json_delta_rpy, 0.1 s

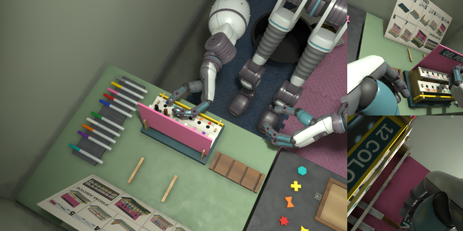R 581 -193 179, 87 -50 4, 50 87 0, 23, tips 22 36 153, 30 79 155, 5 79 155. L 441 87 164, -12 -88 -47, -95 -3 31, 40, tips 21 -28 153, 30 -88 155, 6 -88 154. Camera 927 46 1147, -30 -22 -93, -57 82 -1

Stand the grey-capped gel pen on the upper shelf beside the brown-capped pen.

{"right": {"position": {"x": 3.6, "y": -4.4, "z": 8.4}, "rotation": {"roll": 2.8, "pitch": 1.8, "yaw": -1.0}}, "left": {"position": {"x": 0.0, "y": -0.1, "z": 0.0}}}
